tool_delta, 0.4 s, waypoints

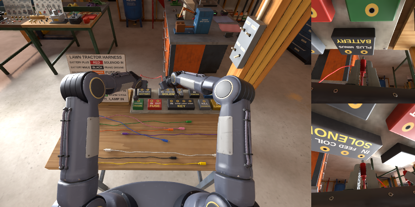R 50 610 681, -32 77 56, -87 0 -50, 11. L -96 607 678, 9 77 64, -99 0 13, 11. Base. Head 0 49. Camera 692, 0 75 66, 100 0 0

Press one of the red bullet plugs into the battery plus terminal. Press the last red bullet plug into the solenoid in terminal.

R502497507499500501489 L503500508500500500489 B500500500 E499500
